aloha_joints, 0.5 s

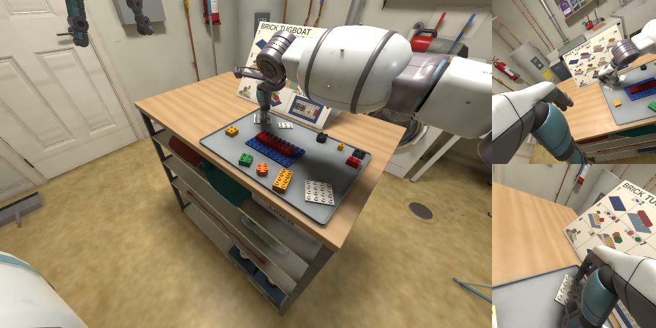R joints 131 3 -92 78 64 -66 56, 828 279 21, 0 0 -100, 91 42 0, 31, tips 24 23 136, 24 94 137, 9 54 93. L joints 46 90 35 118 93 -96 28, 536 496 300, 0 0 -100, -100 0 0, 119, tips 21 14 152, 30 -130 154, 6 -130 154. Torso joints 269. Camera 254 39 362, 64 35 -69, 48 -88 0
[0.797, 1.563, 0.611, 2.057, 1.623, -1.681, 0.485, 1.00, 0.021, 0.014, 0.152, 0.030, -0.130, 0.154, 0.006, -0.130, 0.154, 2.278, 0.061, -1.605, 1.363, 1.119, -1.156, 0.979, 0.26, 0.024, 0.023, 0.136, 0.024, 0.094, 0.137, 0.009, 0.054, 0.093, 0.269]

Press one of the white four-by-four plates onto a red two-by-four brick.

[0.797, 1.564, 0.610, 2.056, 1.622, -1.681, 0.485, 1.00, 0.021, 0.014, 0.152, 0.030, -0.130, 0.154, 0.006, -0.130, 0.154, 2.268, 0.060, -1.609, 1.363, 1.108, -1.151, 0.983, 0.26, 0.024, 0.024, 0.134, 0.024, 0.092, 0.136, 0.009, 0.055, 0.093, 0.269]
